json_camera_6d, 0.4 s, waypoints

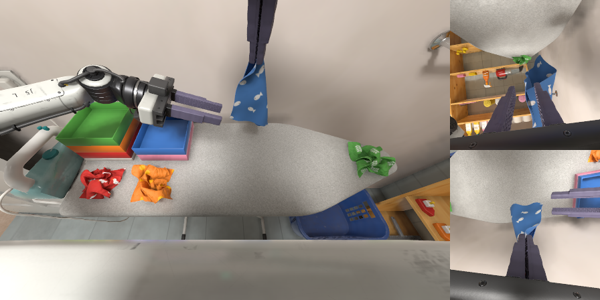R 59 -176 275, 12 24 96, -95 -26 18, 2. L -22 -94 389, 95 18 25, 0 -82 57, 36. Base. Head 0 55. Camera 1345, 0 -57 -82
{"right": {"position": [0.059, -0.176, 0.275], "rotation": [-0.290, 0.936, -0.202, -0.950, -0.256, 0.179], "gripper": 0.002}, "left": {"position": [-0.022, -0.094, 0.389], "rotation": [-0.309, 0.546, 0.779, 0.001, -0.819, 0.574], "gripper": 0.036}, "base": [0.000, 0.000, 0.000], "head": [0.001, 0.959]}

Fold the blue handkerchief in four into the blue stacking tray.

{"right": {"position": [0.059, -0.177, 0.276], "rotation": [-0.288, 0.936, -0.202, -0.951, -0.254, 0.178], "gripper": 0.000}, "left": {"position": [-0.002, -0.086, 0.402], "rotation": [-0.308, 0.545, 0.779, 0.000, -0.819, 0.573], "gripper": 0.028}, "base": [0.000, 0.000, 0.000], "head": [-0.001, 0.958]}
